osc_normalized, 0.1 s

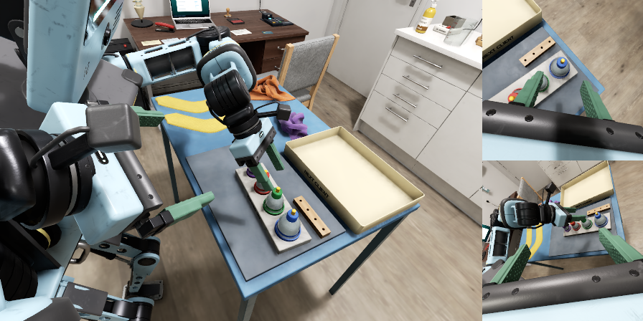R 317 -166 420, 58 64 -50, 49 -77 -41, 110. L 498 -16 215, 50 -31 -81, -53 -85 0, 60. Base. Camera 356 -393 638, 12 70 -70, 99 -11 7

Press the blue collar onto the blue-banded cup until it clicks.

[0.000, 0.000, 0.000, 0.000, 0.000, 0.000, -1.00, 0.000, 0.000, 0.000, 0.000, 0.000, 0.000, -0.09, 0.000, 0.000, 0.000]
